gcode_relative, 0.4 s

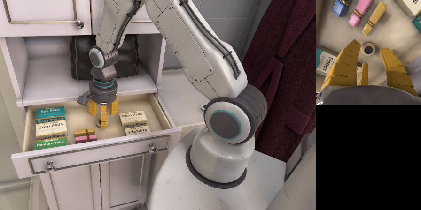R 462 -77 825, 6 -1 -100, 99 12 6, 57. Camera 64 442 1395, 29 -74 -61, -89 -44 11

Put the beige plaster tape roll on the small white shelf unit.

G91 G1 X2.4 Y2.8 Z-22.3 A0.1 B0.1 C0.5 S55.9
